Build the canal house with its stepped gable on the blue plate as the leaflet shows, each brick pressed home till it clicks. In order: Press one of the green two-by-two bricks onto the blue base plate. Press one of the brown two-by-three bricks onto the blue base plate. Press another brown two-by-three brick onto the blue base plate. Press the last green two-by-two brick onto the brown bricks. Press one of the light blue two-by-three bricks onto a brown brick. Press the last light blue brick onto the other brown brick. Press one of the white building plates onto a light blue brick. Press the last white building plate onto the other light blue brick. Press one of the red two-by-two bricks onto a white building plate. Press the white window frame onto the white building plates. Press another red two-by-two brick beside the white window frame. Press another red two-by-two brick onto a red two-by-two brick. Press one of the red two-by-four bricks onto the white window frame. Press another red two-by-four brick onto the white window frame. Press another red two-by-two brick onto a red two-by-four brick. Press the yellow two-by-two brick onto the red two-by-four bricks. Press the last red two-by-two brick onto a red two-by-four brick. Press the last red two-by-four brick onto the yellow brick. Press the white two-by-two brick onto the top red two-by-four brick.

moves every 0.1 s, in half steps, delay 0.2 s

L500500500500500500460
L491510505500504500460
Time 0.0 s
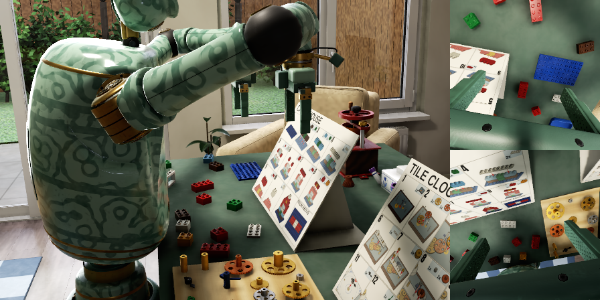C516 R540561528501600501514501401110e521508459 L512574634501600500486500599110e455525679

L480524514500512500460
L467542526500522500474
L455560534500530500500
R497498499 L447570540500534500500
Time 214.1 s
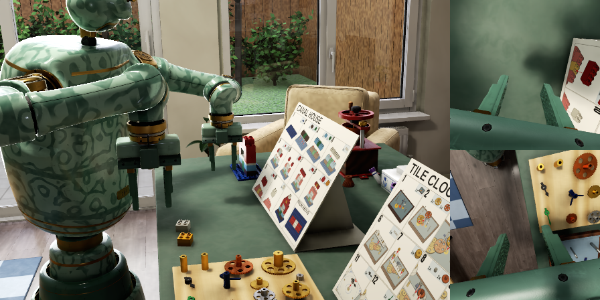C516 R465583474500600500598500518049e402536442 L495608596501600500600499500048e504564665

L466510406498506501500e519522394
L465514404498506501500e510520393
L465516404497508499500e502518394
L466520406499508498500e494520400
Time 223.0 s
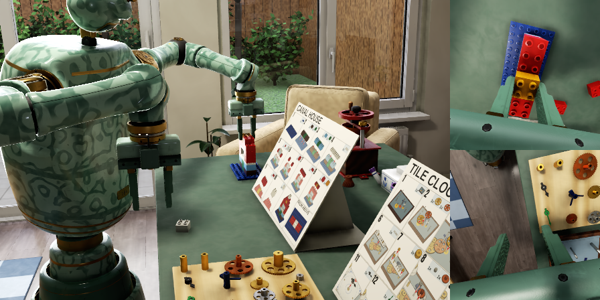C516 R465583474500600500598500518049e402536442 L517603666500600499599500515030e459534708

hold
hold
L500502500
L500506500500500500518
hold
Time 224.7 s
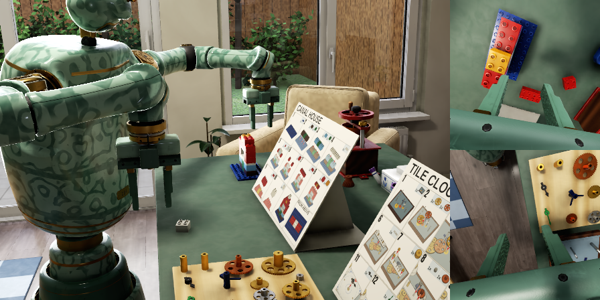C516 R465583474500600500598500518049e402536442 L534595667500600500594500534048e471542704

L584546502501472497500
L574558502501472497500e552536457
L567566502501472497500
L563568502503474497500
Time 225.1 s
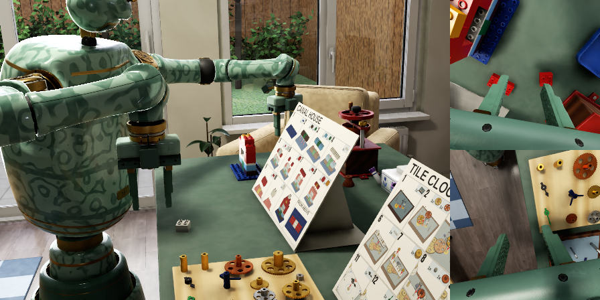C516 R465583474500600500598500518049e402536442 L552605667499600499585501553048e485552694

L553566503504476499500
L539556502501480497500
L527542503501486497500
L511522502501492497500
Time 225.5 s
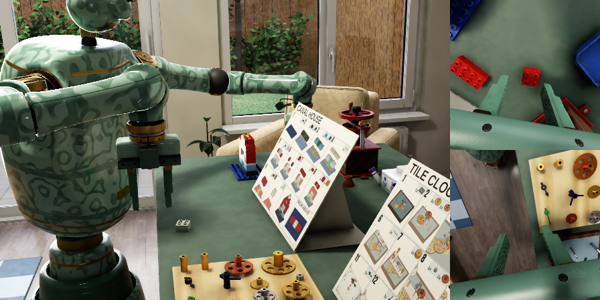C516 R465583474500600500598500518049e401536442 L564619667499600499573501568048e493560683

hold
hold
hold
L501512502
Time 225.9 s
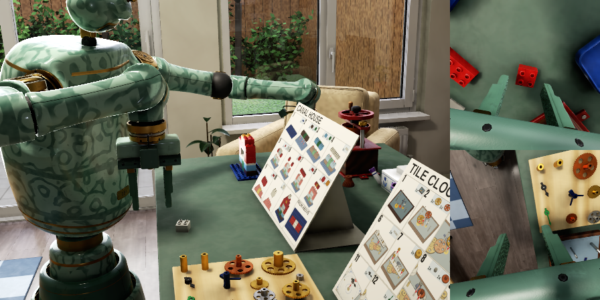C516 R465583474500600500598500518049e401536442 L565621667500600500571500571048e494561682

L503524501
L503530501
L502530499499500498500
L500528500
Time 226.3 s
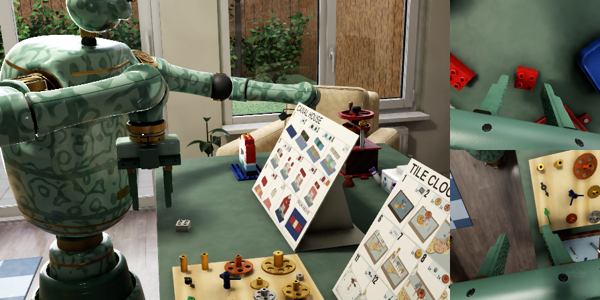C516 R465583474500600500598500518049e402536442 L566626667500600500571500571048e495563680

L501524502
L500514500
hold
L498500501
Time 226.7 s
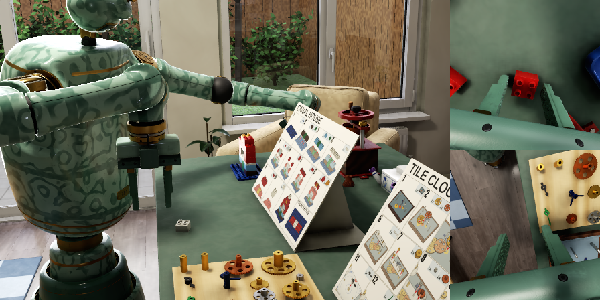C516 R465583474500600500598500518049e402536442 L566631667501600499571500571048e495565679

L498500501500500500460
L500500500500500500460
L500498500500500500466
hold
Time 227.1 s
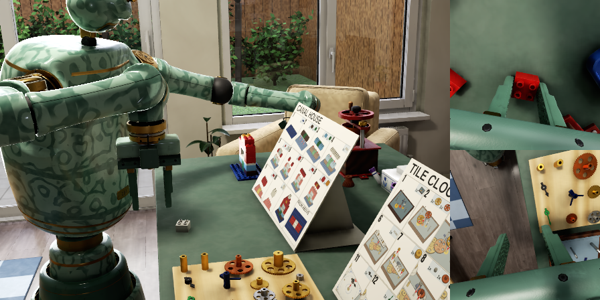C516 R465583474500600500598500518049e402536442 L566631667501600499571500571030e495565679

L500496500
L498480501500502500500
L496458500500506500500
L487436501500514500500
L478422504500520500500
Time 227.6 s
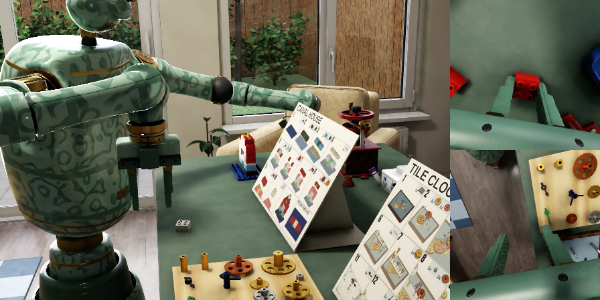C516 R465583474500600500598500518049e402536442 L566628667501600500572500570030e494563681

L462416506501524502500
L449420507499524503500
L435424508499526503500
L427434511499526503500
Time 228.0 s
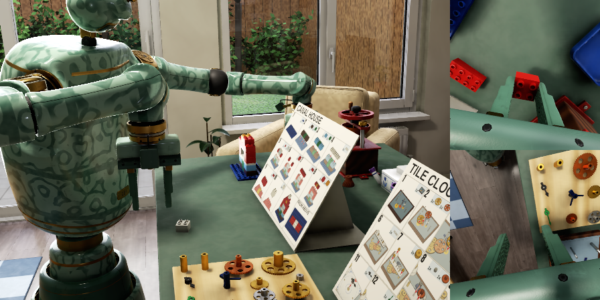C516 R465583474500600500598500518049e402536442 L560612668501600500582499558030e488556690

L417452513499526503500
L411468513499526503500
L404478513499526503500
L402484514499526503500
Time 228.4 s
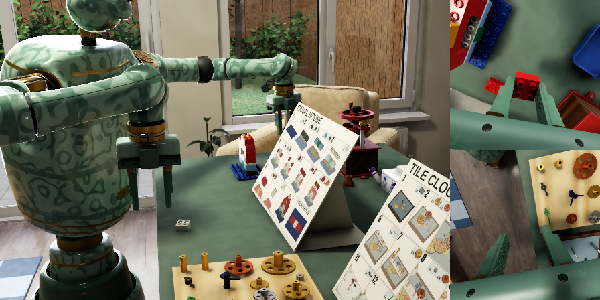C516 R465583474500600500598500518049e402536442 L543599670501600500591499541030e474545702

L406484512499524503500
L416484511499522503500
L437496509499518503500e449468511
L455504506499512503500
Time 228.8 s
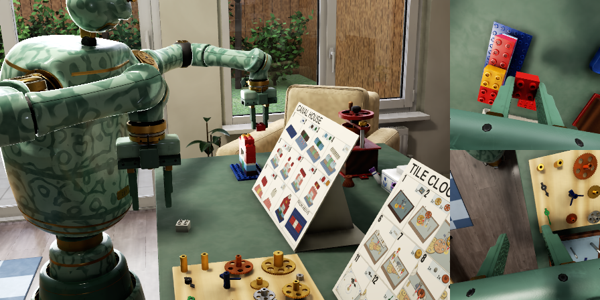C516 R465583474500600500598500518049e401536442 L523596673501600501597499523030e458531708

L478504504
L492502501500502500500
hold
hold
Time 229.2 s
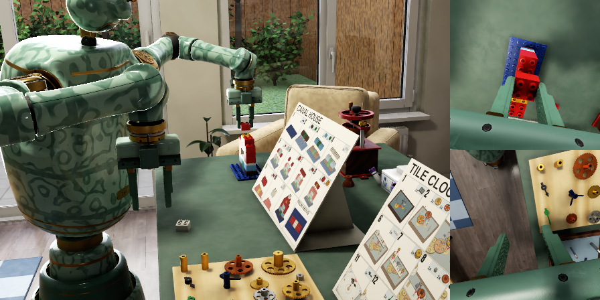C516 R465583474500600500598500518049e401536442 L516596675500600500599500515030e453529709

L500510504
L500524504
L501528502
L500526500
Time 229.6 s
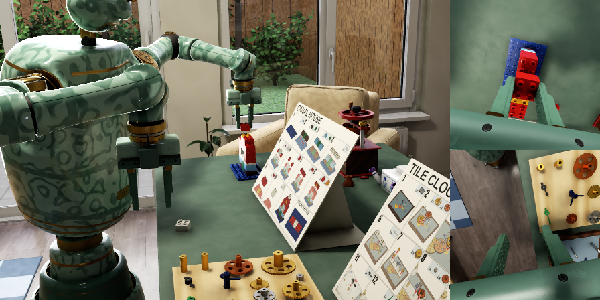C516 R465583474500600500598500518049e402536442 L515598675500600500599500515030e453529709

L499516498
L499508496
hold
L500502500
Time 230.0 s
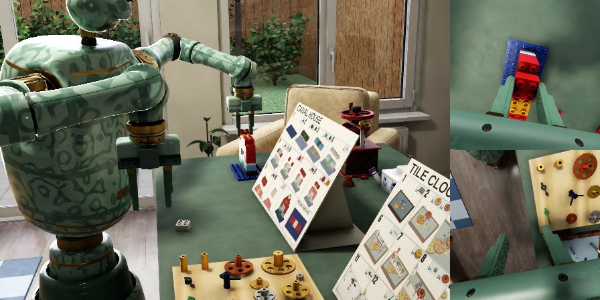C516 R465583474500600500598500518049e401536442 L516603675500600500599500515030e454530709

hold
L499500498
L499500498
L501500502
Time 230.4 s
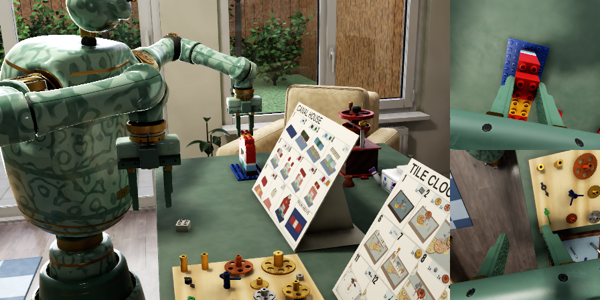C516 R465583474500600500598500518049e401536442 L516603675500600500599500515030e454530709

hold
L497500503
L496500501
L497498499
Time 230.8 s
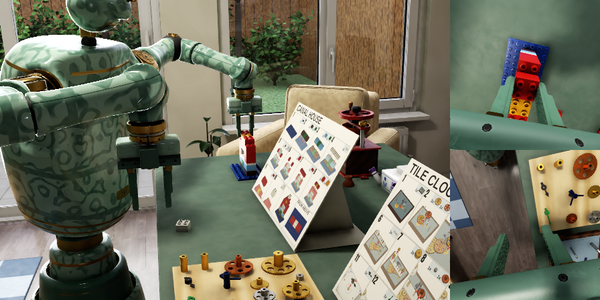C516 R465583474500600500598500518049e401536442 L516603675500600500599500515030e454530709

L499500498
L501500497
L500504500
L500510500
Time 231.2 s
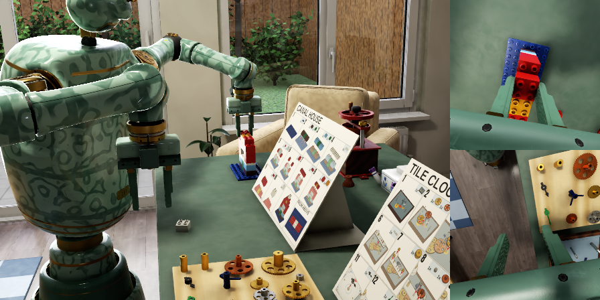C516 R465583474500600500598500518049e402536442 L515603675500600500599500515030e454530709

L499516503
L499520503498502501500
L498516501
L498514501
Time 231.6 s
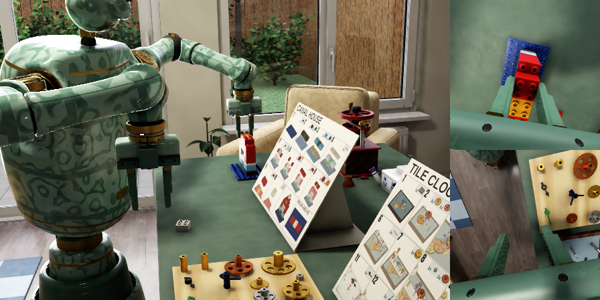C516 R465583474500600500598500518049e401536442 L516604674501600500599499515030e454530709

L498504501
L498492501
L500490500
L500492500
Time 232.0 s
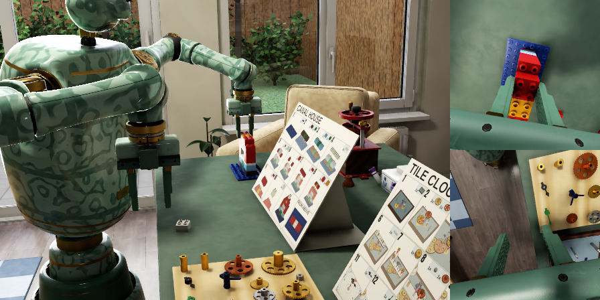C516 R465583474500600500598500518049e402536442 L516604675501600500599499514030e454530709

hold
hold
L500502500
L498506501500498500518
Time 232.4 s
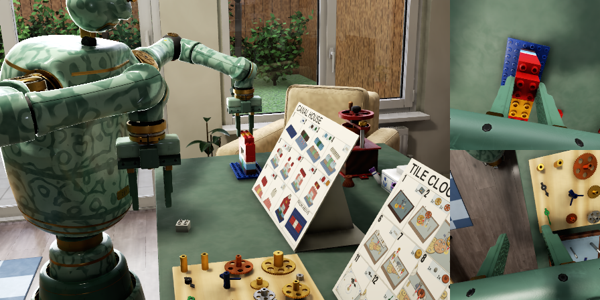C516 R465583474500600500598500518049e402536442 L516603675500600500599500514030e454530709

hold
hold
hold
L500496500
